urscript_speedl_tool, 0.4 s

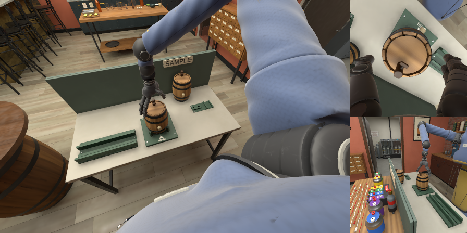R -139 618 583, 0 100 -1, -62 0 -78, 152, tips 0 -98 173, 15 97 175, -15 99 173. Base. Camera 889, 0 79 62, 100 0 0

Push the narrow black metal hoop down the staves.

speedl(in_tool([-0.003, -0.005, 0.076, 0.01, 0.00, -0.06]), a=5)
rq_move(0)
set_thumb([0.000, -0.005, -0.002])
set_index([0.000, 0.001, 0.001])
set_middle([0.000, 0.002, 0.001])
set_base([0.000, 0.000, 0.000])
